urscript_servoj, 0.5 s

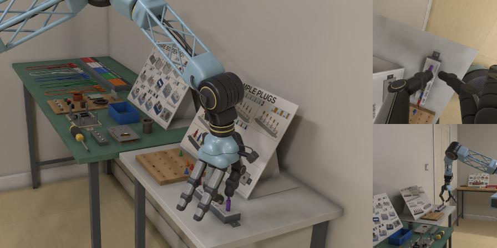R joints -18 62 -56 95 69 58 88, 768 -208 82, 12 6 -99, -88 -46 -14, 11, tips 0 -17 174, 30 124 158, 0 17 178, -30 122 159. Torso joints 527. Camera 367 -1213 676, 26 90 -36, 96 -27 3
servoj([-0.3059, 1.0743, -0.9735, 1.6601, 1.1971, 1.0052, 1.5319])
rq_move(237)
set_thumb([0.000, -0.017, 0.174])
set_index([0.030, 0.124, 0.158])
set_middle([0.000, 0.017, 0.178])
set_ring([-0.030, 0.122, 0.159])
set_torso([0.527])

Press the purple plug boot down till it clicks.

servoj([-0.3112, 1.0647, -0.9847, 1.6609, 1.1682, 1.0190, 1.5497])
rq_move(226)
set_thumb([0.000, -0.023, 0.178])
set_index([0.030, 0.126, 0.157])
set_ring([-0.030, 0.126, 0.156])
